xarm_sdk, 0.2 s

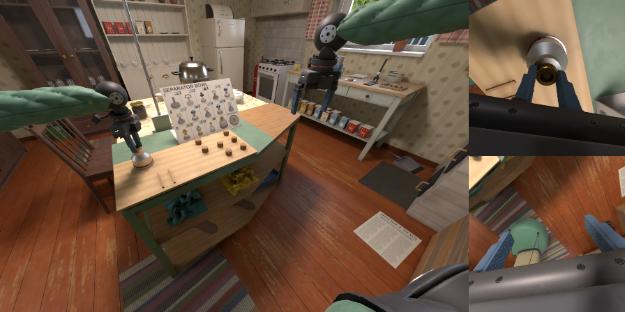R 602 -399 1054, 0 0 -100, 0 -100 0, 110. L 755 257 890, 0 0 -100, 97 -24 0, 30. Camera 140 -20 1263, 77 -18 -62, -23 -97 0
right.set_servo_cartesian([601.8, -398.6, 1053.9, -179.9, 0.1, 0.0])
right.set_gripper_position(850)
left.set_servo_cartesian([755.1, 257.2, 890.2, -179.9, 0.3, 76.4])
left.set_gripper_position(235)

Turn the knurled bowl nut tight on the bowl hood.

right.set_servo_cartesian([601.7, -398.8, 1053.9, -179.9, 0.1, 0.1])
left.set_servo_cartesian([755.2, 258.0, 889.6, -180.3, 0.2, 48.9])
left.set_gripper_position(165)
